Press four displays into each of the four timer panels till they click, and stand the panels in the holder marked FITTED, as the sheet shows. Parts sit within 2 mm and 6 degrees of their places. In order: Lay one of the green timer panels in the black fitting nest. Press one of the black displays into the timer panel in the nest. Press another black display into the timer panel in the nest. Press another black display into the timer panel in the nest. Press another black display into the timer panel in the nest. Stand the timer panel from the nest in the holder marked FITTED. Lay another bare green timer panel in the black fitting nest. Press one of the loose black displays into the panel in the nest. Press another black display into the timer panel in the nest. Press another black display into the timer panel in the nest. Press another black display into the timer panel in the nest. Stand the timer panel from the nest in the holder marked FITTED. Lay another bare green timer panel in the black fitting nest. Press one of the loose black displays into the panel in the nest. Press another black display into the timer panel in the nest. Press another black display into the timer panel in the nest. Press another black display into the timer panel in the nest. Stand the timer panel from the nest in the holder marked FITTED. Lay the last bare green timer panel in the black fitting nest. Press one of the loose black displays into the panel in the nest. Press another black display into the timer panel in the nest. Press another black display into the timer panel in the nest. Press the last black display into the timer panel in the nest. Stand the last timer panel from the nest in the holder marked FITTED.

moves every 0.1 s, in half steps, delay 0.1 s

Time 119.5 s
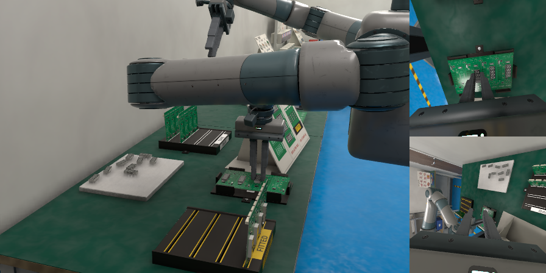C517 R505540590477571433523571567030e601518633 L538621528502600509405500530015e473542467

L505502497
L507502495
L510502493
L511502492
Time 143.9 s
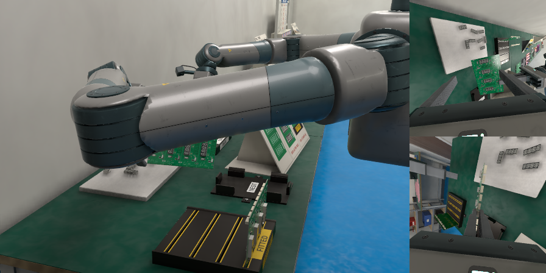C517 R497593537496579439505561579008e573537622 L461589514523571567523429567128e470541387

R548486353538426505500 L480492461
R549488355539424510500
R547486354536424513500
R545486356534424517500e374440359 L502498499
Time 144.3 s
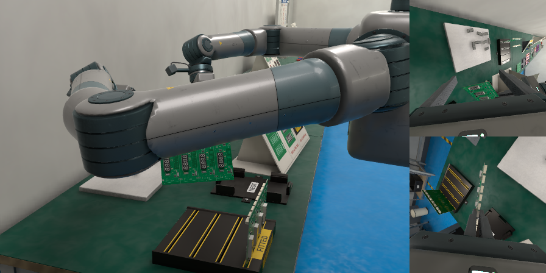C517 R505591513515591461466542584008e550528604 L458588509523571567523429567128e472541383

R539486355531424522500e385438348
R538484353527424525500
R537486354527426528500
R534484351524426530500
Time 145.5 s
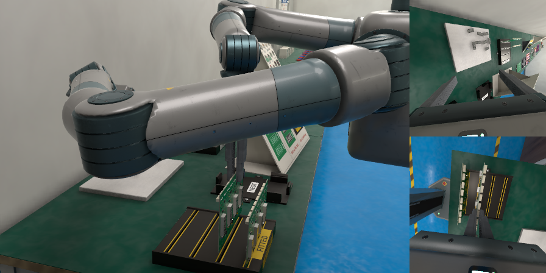C517 R516593462499600498405500532008e522513547 L458588509523571567523429567128e472541384

hold
hold
R503498500
hold
hold
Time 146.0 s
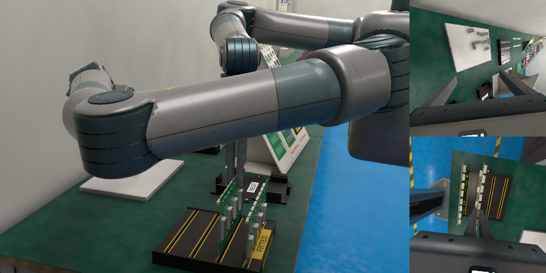C517 R516594462499600498405500532008e522514547 L458588508523571567523429567128e472541383

hold
hold
R505498504 L505496504
hold
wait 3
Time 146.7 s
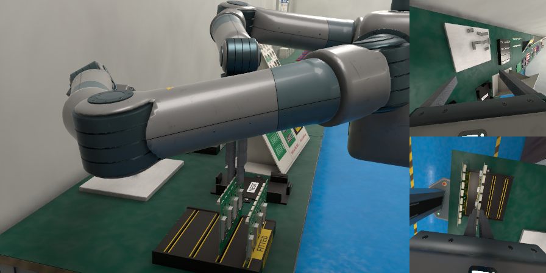C517 R516594462499600498405500532008e522514547 L458588509523571567523429567128e471541384

R500506500
R500514500
R500518500
R501516502
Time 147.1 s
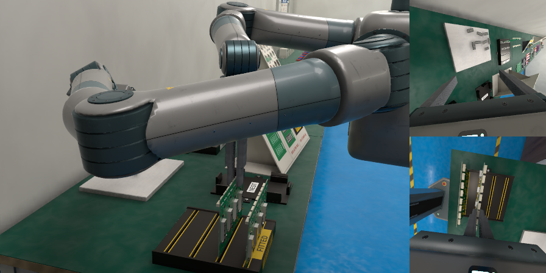C517 R516596462500600498405500532008e521515547 L458588509523571567523429567128e471541384

R503512505
R503510505
R506510501503500500500
R505510497504500499500
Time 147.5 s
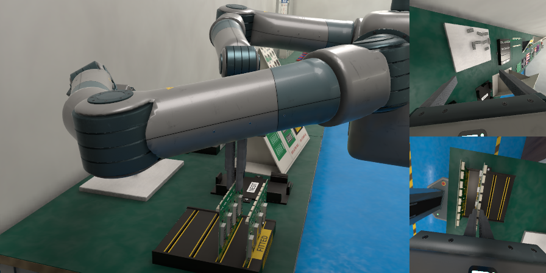C517 R516598463499600498405500532008e521516547 L458588509523571567523429567128e471541384

R505510494506500501500
R508510494 L503498500
R508512497
R507512500
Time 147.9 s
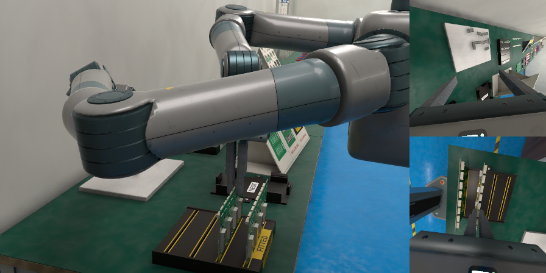C517 R516601462498600501405498532008e521516544 L458588509523571567523429567128e471541384

R506510501
hold
hold
R506508501499500498522
hold
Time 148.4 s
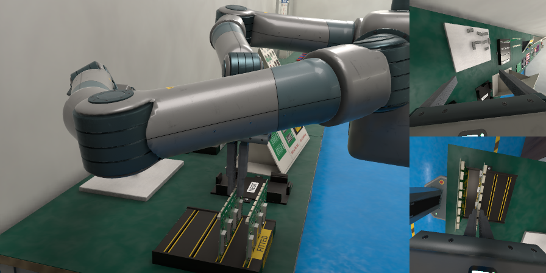C517 R517601462498600501405498532008e521516544 L458588509523571567523429567128e471541384

hold
hold
hold
hold
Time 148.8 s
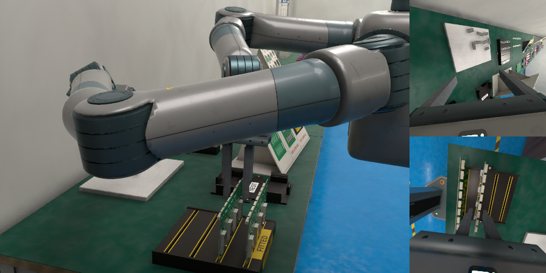C517 R517602462499600500405499532030e521517544 L458588509523571567523429567128e471541384

hold
R502472499
R501446504
R500428527
R498428560
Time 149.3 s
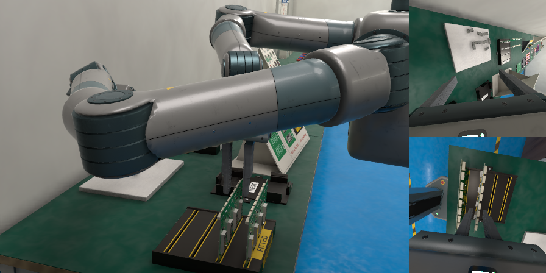C517 R517597462499600500405499532030e521514546 L458588509523571567523429567128e471541384

R494444602500500497500
R489462637
R488478660
R488486667500500497500e562494654 L505500504
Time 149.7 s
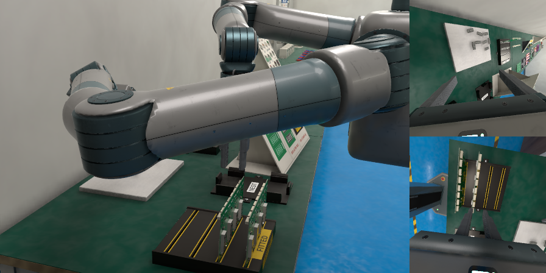C517 R515589479499600500405499532030e527510565 L458588509523571567523429567128e471541384

R490488669500500497500 L521502512500502500500
R490490669500500497500 L543506523500506500500
R490490669 L573514541500508500500
R488492670500500497500 L596520557500512500500e485508545
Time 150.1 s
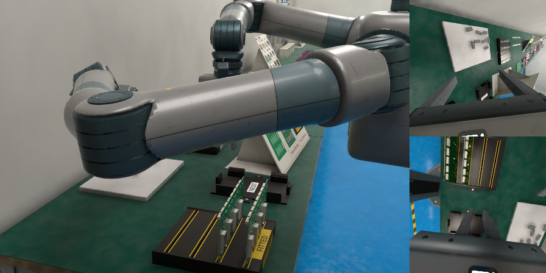C517 R513587507501600500405501532030e540510590 L462589511524571567524429566128e471542386

R488490670 L612524568500514500500
R488490670 L614522569500514500500
R488490670500500497500 L603520562500512500500
R487490668e595510582 L587516551500510500500
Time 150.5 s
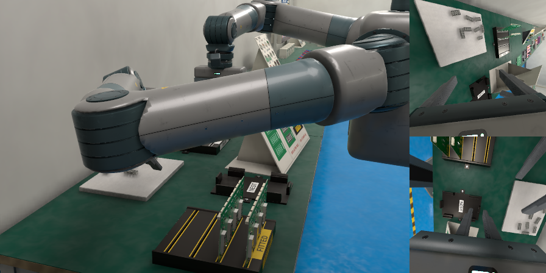C517 R510585535502600499405502532030e556512609 L479593522529571565528429565128e468544395

R487490668e594508574 L565512537500508500500
R487490668e584510560 L547508525500506500500
R487490668502500499500e579510552 L528502515
R487492668e569508542 L515500507
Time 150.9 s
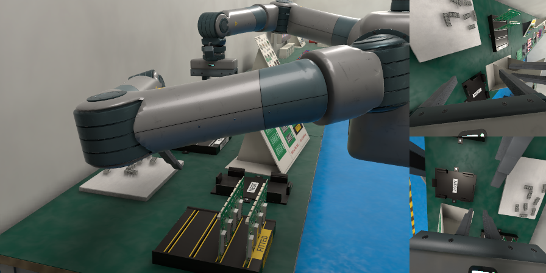C517 R507584563503600499405503532030e572513620 L489595528531571563531429564128e467545401

R487490668500500497500
R487490668
R487490668
R485490670
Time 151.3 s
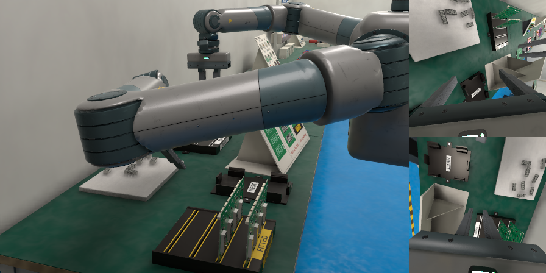C517 R505583595505600498405505532030e581515626 L490595529532571563532429563128e467545401

R485492670502502499500
R486494664
R488504643502500499500
R491516616
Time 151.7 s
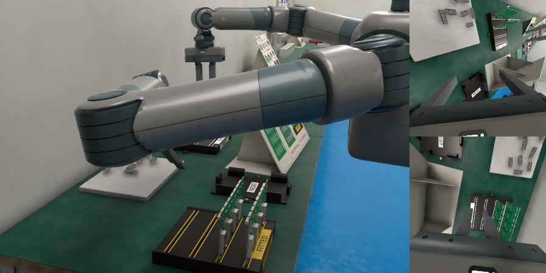C517 R502582619505600497406506532030e584517627 L490595529532571563532429563128e467545401

R494526578
R496530547
R497522520
hold
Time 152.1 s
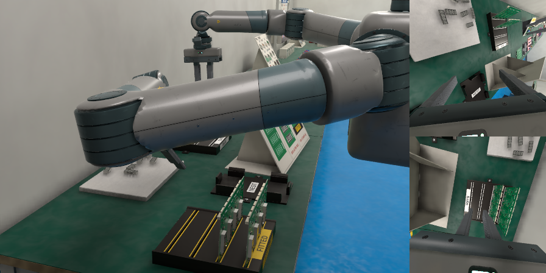C517 R501586633506600497405506532030e583519627 L490595529532571563532429563128e467545401

hold
hold
hold
hold
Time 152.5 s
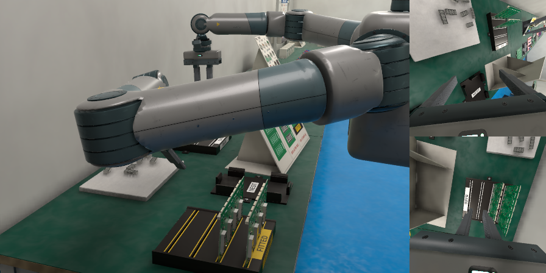C517 R501587633506600498405506532030e583520627 L490595529532571563532429563128e467545401

hold
R499496496 L500500497
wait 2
L500498497
hold
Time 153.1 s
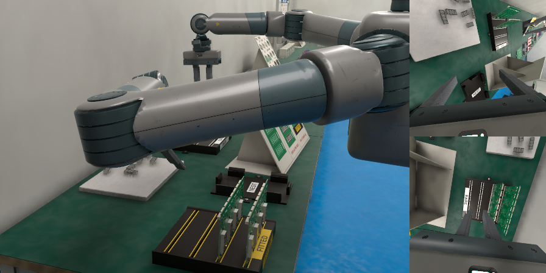C517 R501587633505600498405506532030e583519627 L490596529532571563532429563128e467545401

hold
B503499500
B513497500
R500500500 B525494500
B534492500
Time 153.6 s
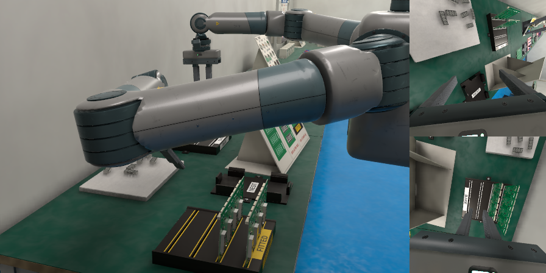C517 R499586634505600499405505532030e578520630 L488595530531571563532429563128e463545405

B536491500
B531492500
B521495500
hold
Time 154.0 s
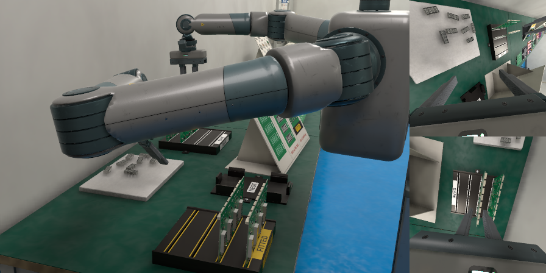C517 R486588645506600498405506532030e569519640 L476596542532571563531429564128e453545414

hold
hold
hold
hold
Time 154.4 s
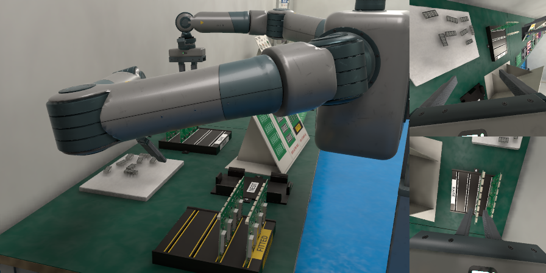C517 R487586645505600498405505532030e569519639 L477595541531571563532429563128e453545413

hold
hold
hold
hold
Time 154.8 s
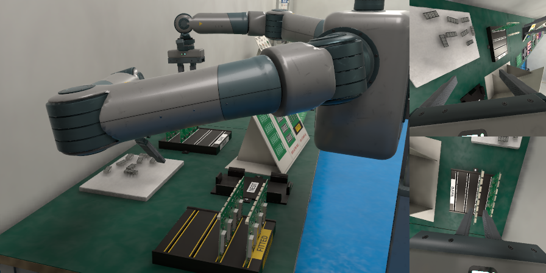C517 R486587645506600498405506532030e568519640 L476596541532571563532429563128e452545414

hold
hold
R504522499
R507546500
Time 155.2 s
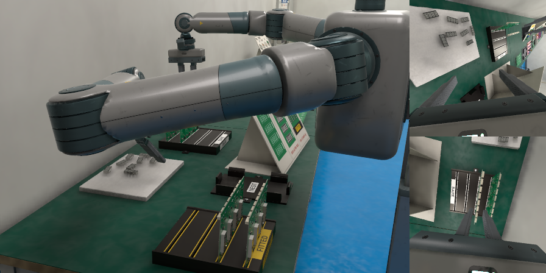C517 R486587645505600498405506532030e568520640 L476596541532571563532429563128e453545414

R509562499
R509564499
R508552497
R506536498
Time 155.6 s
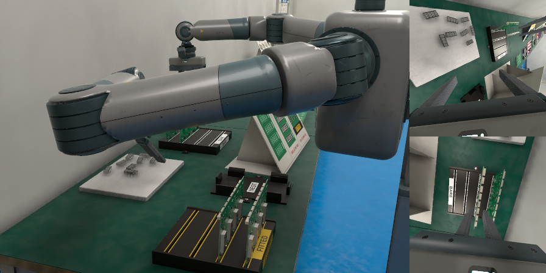C517 R488597645506600498405506532030e569525640 L476596541532571563532429563128e453545414

R504520499
hold
hold
hold
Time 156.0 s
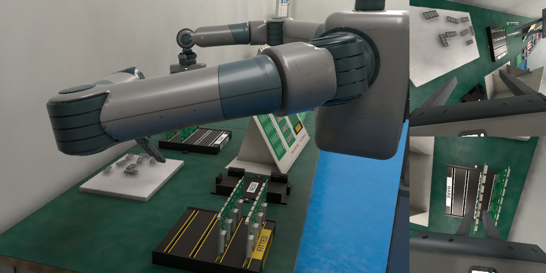C517 R488601645505600498405506532030e570526640 L476596541532571563532429563128e453545414

hold
R502498496500500500470
hold
hold
R502498499
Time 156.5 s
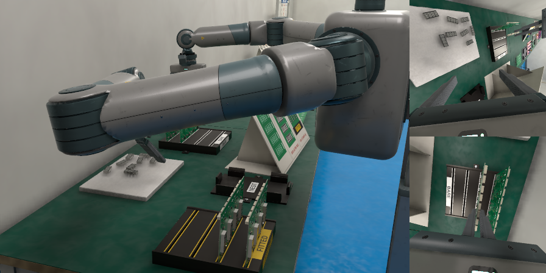C517 R488601645505600498405506532008e570526640 L476596541532571563532429563128e453545414

R502490499
R500476500
R499458498
R499442498
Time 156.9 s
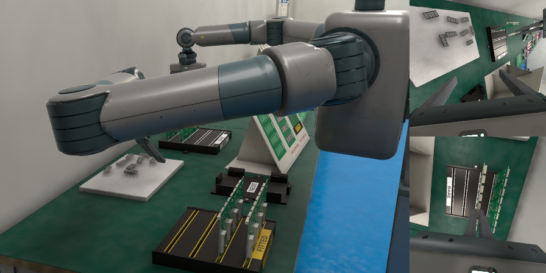C517 R488598646506600498405506532008e570525640 L476596541532571563532429563128e453545414

R501440484499508496500
R506452457496524491500
R512470423491540484500
R517490392488554479500
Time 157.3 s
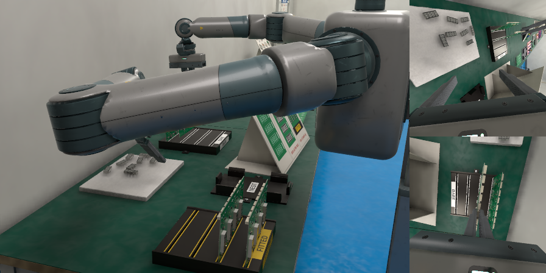C517 R488590640509599496410510542008e568522639 L476596541532571563532429563128e453545414

R520502373485562476500e472502485
R521510363484566477500
R520510361479568478500
R518512360476568480500
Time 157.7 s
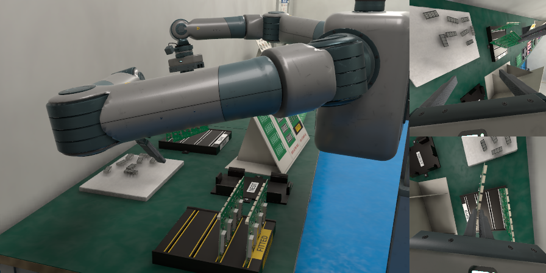C517 R491592619518597482433525569008e565522638 L476596541532571563532429563128e452546414

R517512358474568484500
R514512358472568485500
R513512359472568488500
R510512358470568489500
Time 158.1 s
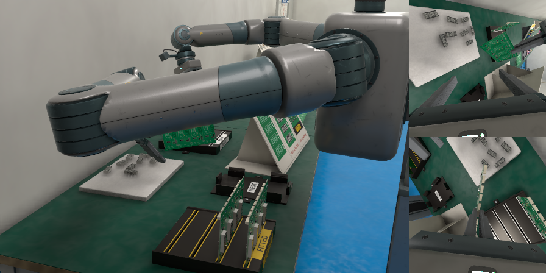C517 R493594596515591462466541585008e567527639 L476596541532571563532429563128e452546414

R508510359469568495500e536532516
R507510361469570498500e542530517
R505510362468570500500
R502508361470570502500
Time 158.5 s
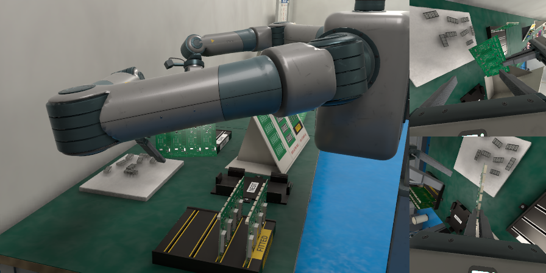C517 R494597573499584445501555584008e573531642 L476595541532571563532429563128e453545414

R498500372471564504500
R494490387473556507500
R493482410479546508500
R491480435483534507500
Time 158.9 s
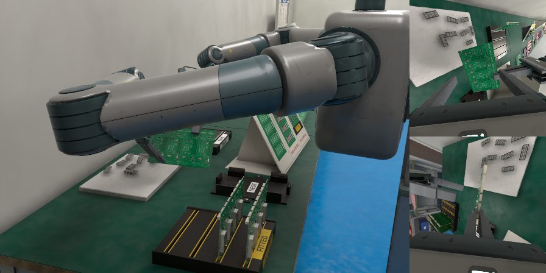C517 R493596553477575438526566570008e578535644 L476596541532571563532429563128e453545414

R492480457489522505500
R494484475492514503500
R498488487
hold
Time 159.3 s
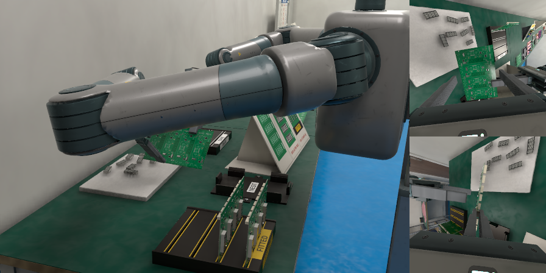C517 R492594548469571437532570564008e578534644 L476596541532571563532429563128e453545414

R500496497
R500496497500500503500
hold
R502498499
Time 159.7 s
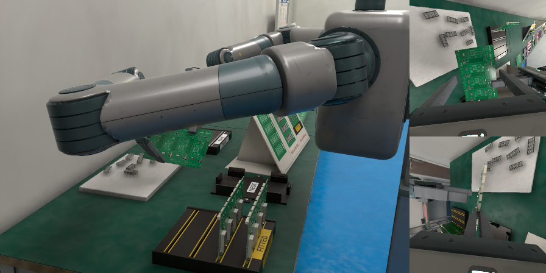C517 R492594548468571437532571563008e578534644 L476596541532571563532429563128e453545414

hold
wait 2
L507510510
L515522521
L519532531
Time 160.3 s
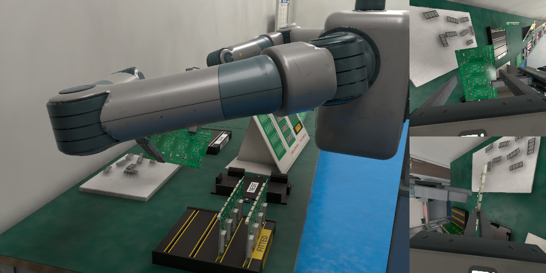C517 R492594548468571437532571563008e579534644 L476596542532571563532429563128e452546415

L519534531
L515528524
L512518516
hold
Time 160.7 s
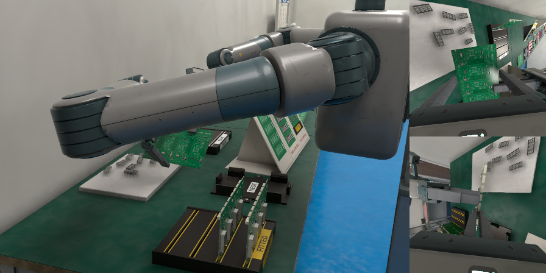C517 R492594548468571437532571563008e578534644 L479602547532571563532429563128e452549420

L504504502
L503500500
hold
hold
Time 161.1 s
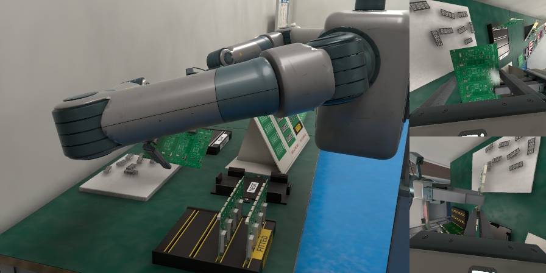C517 R492594548468571437532571563008e578534644 L479603548532571563532429563128e452550420

hold
L502498499500500500472
hold
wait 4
R502498499500500500522
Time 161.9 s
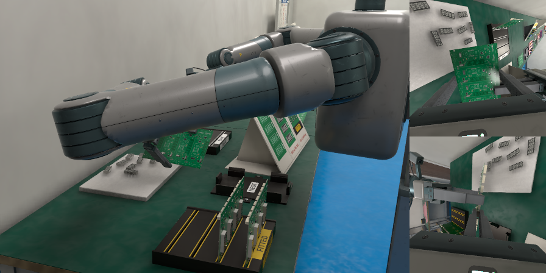C517 R492594548468571437532571563008e578534644 L479603548532571563532429563121e452550420

hold
hold
hold
R505490504
R512478516e516486506
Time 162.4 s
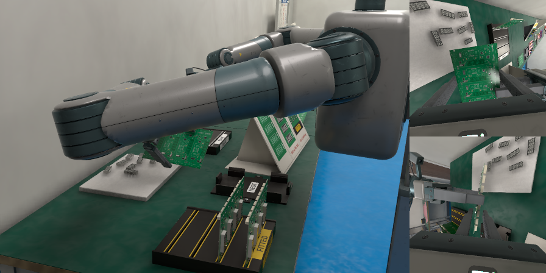C517 R492594548468571437532571563030e579534644 L479603548532571563532429563121e452550420

R520456532 L508492494495498503500
R529432551 L518480485486496508500
R536408565 L536466472470494514500
R540388574 L553454457455492520500
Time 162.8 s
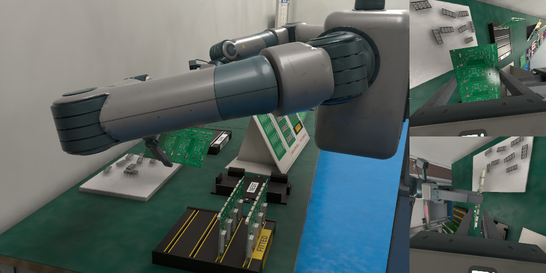C517 R496582557468571437532571563030e587530646 L483600545527578556533437571121e451545422

R541376579500500500500 L572452449444490525500
R541370579 L584458443436490528500
R543368578 L594476446434488527500e502382655
R541366576e558454503 L599496450434488527500e519392680
